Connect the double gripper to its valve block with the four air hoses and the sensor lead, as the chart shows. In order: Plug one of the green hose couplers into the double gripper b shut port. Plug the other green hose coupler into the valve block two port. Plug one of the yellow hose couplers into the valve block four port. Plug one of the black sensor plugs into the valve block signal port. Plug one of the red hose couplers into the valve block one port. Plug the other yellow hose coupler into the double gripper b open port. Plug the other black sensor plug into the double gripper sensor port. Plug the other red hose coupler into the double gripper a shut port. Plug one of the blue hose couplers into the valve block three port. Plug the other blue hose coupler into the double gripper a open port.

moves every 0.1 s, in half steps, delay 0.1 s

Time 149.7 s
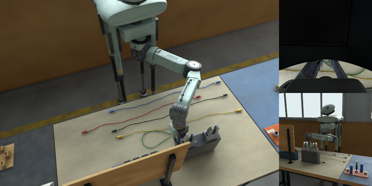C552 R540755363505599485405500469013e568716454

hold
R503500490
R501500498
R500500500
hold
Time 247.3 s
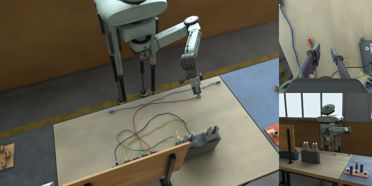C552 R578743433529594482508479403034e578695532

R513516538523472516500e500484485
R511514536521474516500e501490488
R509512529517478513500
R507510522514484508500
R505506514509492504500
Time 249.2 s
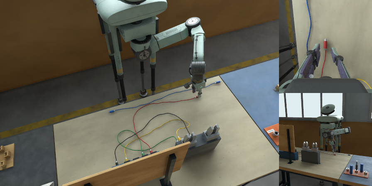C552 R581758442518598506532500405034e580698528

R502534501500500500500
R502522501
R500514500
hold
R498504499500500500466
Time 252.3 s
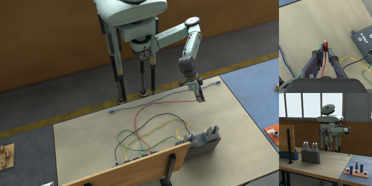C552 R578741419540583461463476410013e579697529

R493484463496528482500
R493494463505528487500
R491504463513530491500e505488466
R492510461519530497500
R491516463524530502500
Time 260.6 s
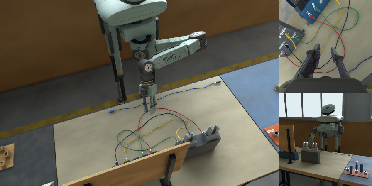C552 R499737404502584446421534551034e577690481

R405510533514534495500e468486432
R409514530518532496500
R416516528523530498500
R416520528528530497500e457512412
R418520528527530499500e454534407
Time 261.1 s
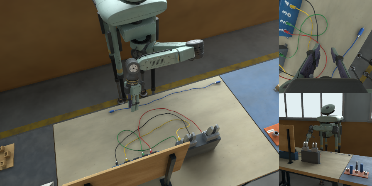C552 R475741412492592462440526576034e567688461

R418520530527532499500e451532413
R420520529525532500500e447524424
R420518529524530502500e445520432
R429516525522526504500e451524442
R439514521517524505500e458520454
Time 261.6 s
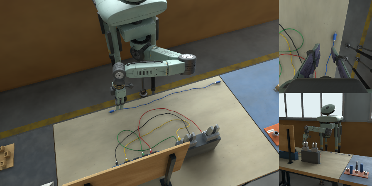C552 R455746420485598487464507593034e553694441

R457510516514518504500
R475506510508510502500
R488502505503506503500
hold
hold
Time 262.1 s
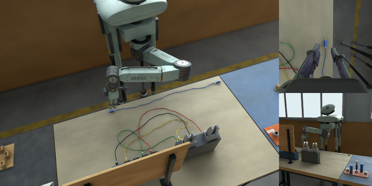C552 R448747422482598495473500596034e548697437

hold
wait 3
R498508499
R498518499
R498534499
R500546500
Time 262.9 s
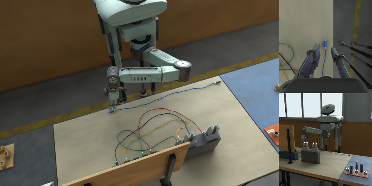C552 R448750422482598495473500596034e548699436

R498554499e501518496
R500554500
R500544500
R501534498
R501522498
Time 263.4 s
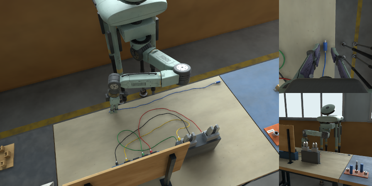C552 R448762422482598495473500596034e549704435

R500512500
R500504500
hold
hold
R499504502502500501466
hold
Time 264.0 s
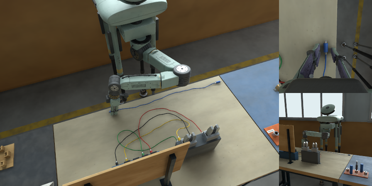C552 R448764422482598495473500596034e549705435

hold
R499504502
hold
hold
hold
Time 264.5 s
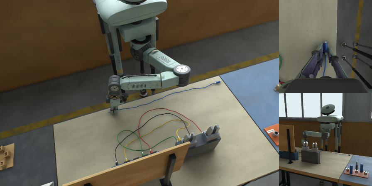C552 R448764422482598495473500596013e549705435

hold
hold
hold
R499494502
R499486502500500500500
R503472497498498499500
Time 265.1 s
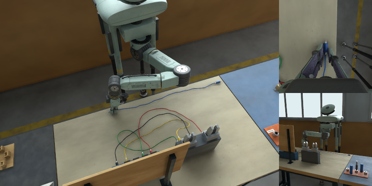C552 R448764422482598495473500596013e549704435

R504460493496494501500
R506454485491488502500e509466515
R508454477484484504500
R512458470480480505500
R515464465475474508500
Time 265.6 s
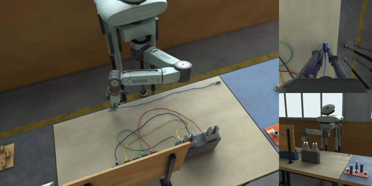C552 R449753418481597485464507593013e551697439

R516466463473472509500
R516466461472472511500
R516466463474474512500
R516466463474474514500
R516466461473474516500
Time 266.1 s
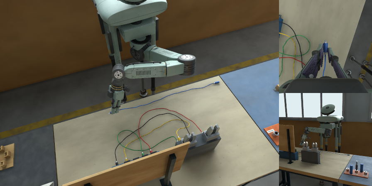C552 R453744409479588458441523578013e557693446

R516468461477474517500e519494522
R520474456481472518500e516498519
R520480454487470519500e513506512
R524490448493468519500e511514505
R524494446499468520500e508514502
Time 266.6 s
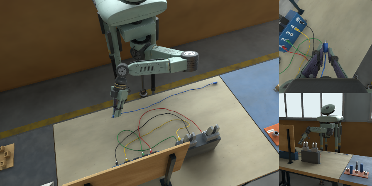C552 R458737397479577439420523556013e560694449

R525498444501468521500
R527498445501466521500
R527502445505466520500
R524504448508470519500
R523508450512470516500
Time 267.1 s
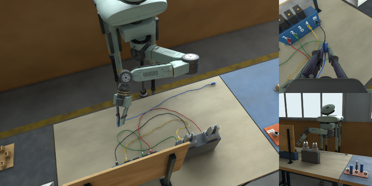C552 R465737383484575436405506530013e561699448

R522512456518472511500e484504481
R519516459525472509500e477494477
R517520465528476505500
R517520465530476504500
R517520465531474502500
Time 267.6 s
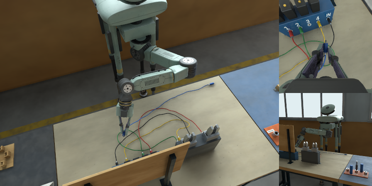C552 R470741372492586449400494506013e555700442

R517522465529474499500
R517522465527472499500
R519520466527472499500
R520522464526474496500
R518524461519478497500
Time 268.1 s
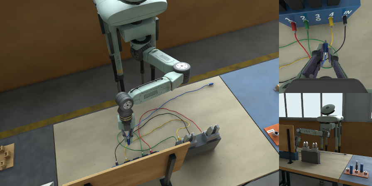C552 R475747363501596472402495480013e544701433

R517526459515484498500e465506476
R515524458509490498500e472504482
R512522462
R507516473
R506510483
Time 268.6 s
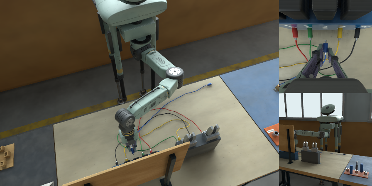C552 R479753353505598483405500470013e538703428

R504504491
hold
hold
hold
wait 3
R502500494
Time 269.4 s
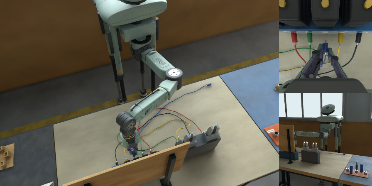C552 R479754351505598482405499470013e537704428

R503500488501498498500
R507500481
R508500477
R508500479500498500500
R505500483
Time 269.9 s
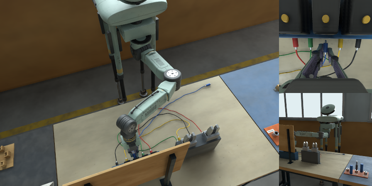C552 R481754346506598483405500469013e534704426

R506500485
R506500485
R505500483
R504500485
R505500481
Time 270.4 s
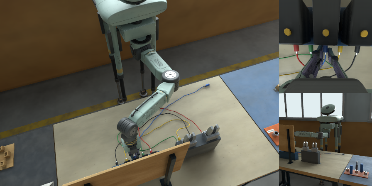C552 R482754344506599484405501468013e532705425

R506500479
hold
R505502483
R503502490
R501500496
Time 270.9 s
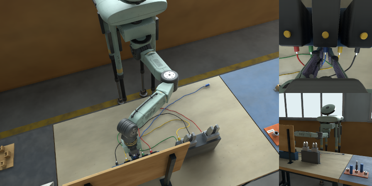C552 R482754344506599485405501468013e532705425

R501500498
Re505494503
hold
hold
hold
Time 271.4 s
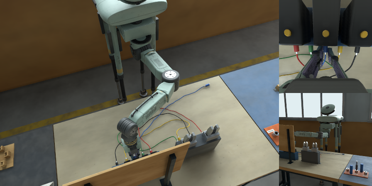C552 R482754344506598483405501468013e533704425

R500500500
R497500503
hold
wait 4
R499500502500500500510
R499500502500500500509
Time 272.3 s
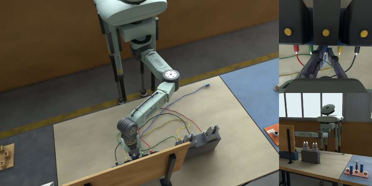C552 R482754344506598482405500468013e533704426

hold
hold
hold
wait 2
R497494503
R497486510500500500512
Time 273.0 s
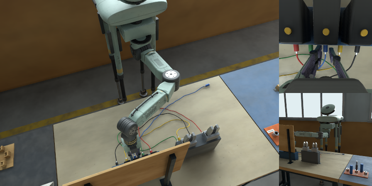C552 R482754344506598482405500468022e533704426

R497472518
R499462527498498501500
R509458537493494502500e537472526
R523460547489490501500
R542468554482484504500
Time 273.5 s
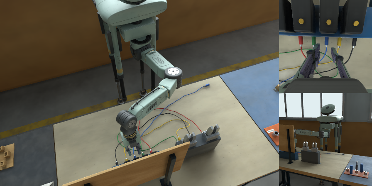C552 R483746351506598479406499466034e541698431

R555478558476478506500
R565484560473476507500e596494583
R567484561473476507500e589498587
R569486561473476509500e583502594
R570486564472476511500e577510599
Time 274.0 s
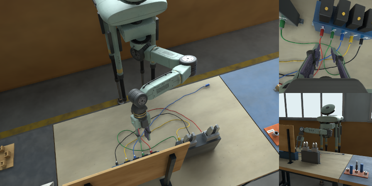C552 R498740366507591458415484450034e564697452

R572488564477476510500e569512601
R573490567480474511500e559518600
R575494569489472510500e549514598
R580498575496470507500e540514593
R581498577501470504500e532510591
